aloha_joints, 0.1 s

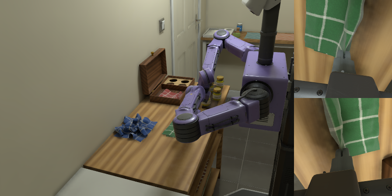R joints 108 43 62 136 -83 -85 34, 375 -113 847, 26 -2 -97, 96 -6 26, 2. L joints 83 46 85 133 -84 -102 27, 387 99 846, 26 -2 -97, -96 6 -26, 2. Torso joints 690. Base. Camera 77 1286 1642, 35 -82 -45, -93 -36 -7
[1.451, 0.802, 1.483, 2.323, -1.458, -1.781, 0.477, 0.02, 1.885, 0.750, 1.085, 2.377, -1.447, -1.487, 0.590, 0.02, 0.690, 0.000, 0.000, 0.000]

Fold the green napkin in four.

[1.413, 0.817, 1.435, 2.392, -1.577, -1.772, 0.544, 0.05, 1.849, 0.733, 1.046, 2.440, -1.570, -1.494, 0.707, 0.03, 0.690, 0.000, 0.000, 0.000]
